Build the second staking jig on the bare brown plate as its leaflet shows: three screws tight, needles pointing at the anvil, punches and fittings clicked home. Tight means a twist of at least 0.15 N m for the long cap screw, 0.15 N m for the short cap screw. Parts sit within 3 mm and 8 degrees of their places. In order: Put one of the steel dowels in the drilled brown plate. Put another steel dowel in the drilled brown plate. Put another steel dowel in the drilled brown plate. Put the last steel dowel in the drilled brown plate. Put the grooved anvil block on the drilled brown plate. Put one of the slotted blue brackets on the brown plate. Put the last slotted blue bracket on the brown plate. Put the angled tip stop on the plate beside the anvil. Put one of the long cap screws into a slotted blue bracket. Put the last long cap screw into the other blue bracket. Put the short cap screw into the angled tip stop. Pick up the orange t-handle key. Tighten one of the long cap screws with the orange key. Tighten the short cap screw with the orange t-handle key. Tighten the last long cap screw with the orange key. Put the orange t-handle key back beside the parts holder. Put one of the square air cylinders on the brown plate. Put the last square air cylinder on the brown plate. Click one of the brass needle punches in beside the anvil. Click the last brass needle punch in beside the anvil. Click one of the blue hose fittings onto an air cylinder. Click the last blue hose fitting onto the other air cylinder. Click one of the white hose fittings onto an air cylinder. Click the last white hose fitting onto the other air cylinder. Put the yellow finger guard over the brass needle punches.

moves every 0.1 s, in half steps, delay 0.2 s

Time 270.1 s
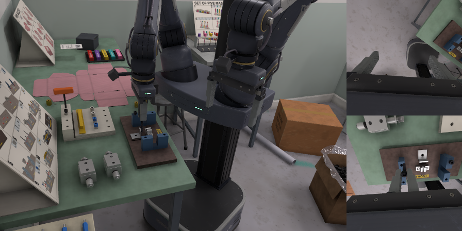C532 R486626444500600500466500594012e487520508 L541591400500600500425500566110e591510456

hold
hold
hold
R498504501
R498510501
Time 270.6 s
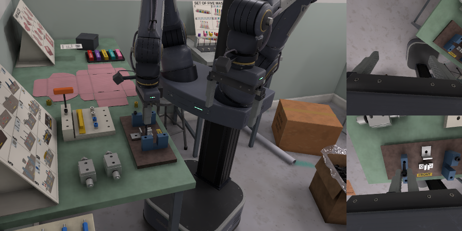C532 R488628443500600500466500594012e488521506 L541591400500600500425500566110e591510456

R500516503
R498518504
R498510504
hold
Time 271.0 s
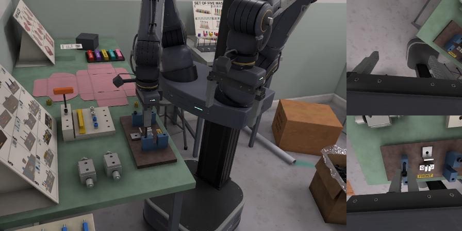C532 R488630443500600500466500594012e488522505 L541591400500600500425500566110e591510456

hold
R501518502
R501538502
R500546503
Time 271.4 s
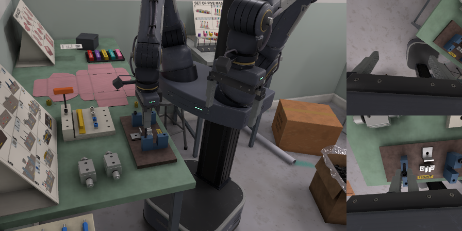C532 R488632443500600500466500594012e488523504 L541591400500600500425500566110e591510456

R500544503
R500530503
R500514503
hold
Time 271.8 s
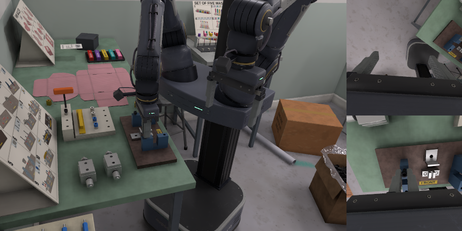C532 R488642443500600501466500594012e488527499 L541591400500600500425500566110e591510456

hold
R500500503498500501514
R500500503498500501510
hold
hold
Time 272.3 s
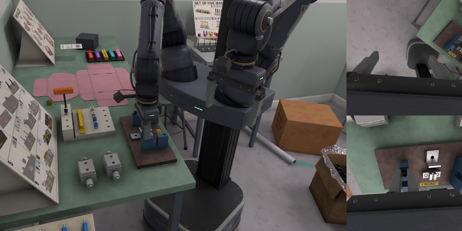C532 R488643443500600500466500594012e488528498 L541591400500600500425500566110e591510456

R500496503
R501482502
R501466502
R500448503e489480524
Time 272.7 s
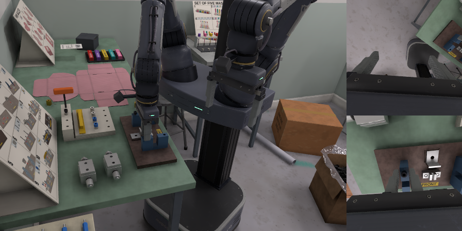C532 R488643443500600500466500594022e488528498 L541591400500600500425500566110e591510456

R500442503502500499500e488480527
R498462501e497488515
hold
R500498503
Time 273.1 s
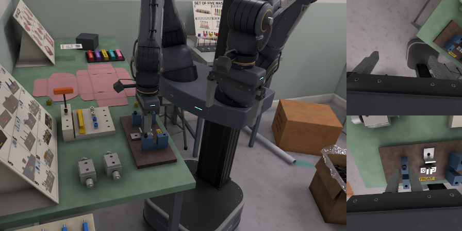C532 R488633443500600500466500594022e487524503 L541591400500600500425500566110e591510456

hold
hold
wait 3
B499499500
hold
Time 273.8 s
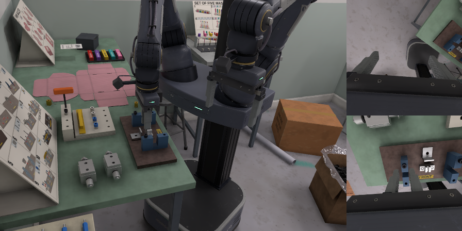C532 R488631443500600500466500594022e487523504 L541591400500600500425500566110e591510456

hold
hold
hold
R471500515500500500506
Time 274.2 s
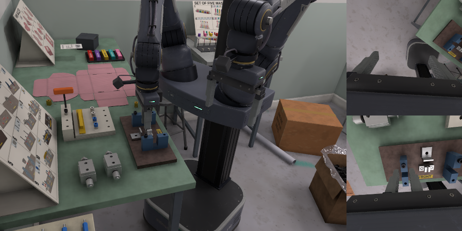C532 R488631444500600500466500594022e487523504 L541591400500600500425500566110e591510457

R438502531
R408504542
R393506549
R384506553
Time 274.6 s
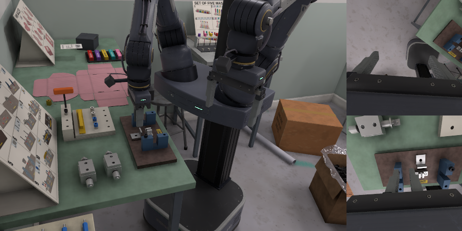C532 R481632446500600501466499594022e484522506 L541591400500600500425500566110e591510457

R385506555
R387506554
R387504551
R386506552
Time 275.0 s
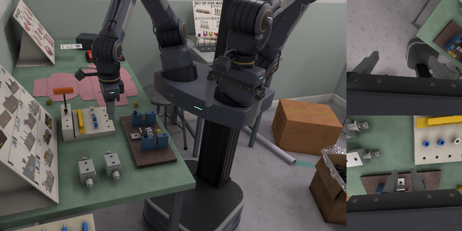C532 R456633457500600500466500594028e471522514 L541591400500600500425500566110e591510457

R386506552
R387506551498500501500
R393508549
R413514541
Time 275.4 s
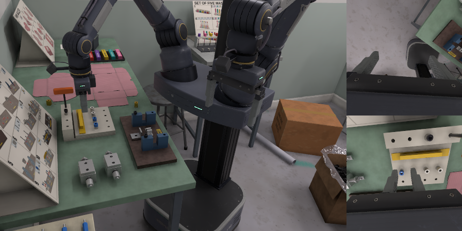C532 R428635470500600500466500594028e460525521 L541591400500600500425500566110e591510457

R441518529
R473514514
R494508505
hold
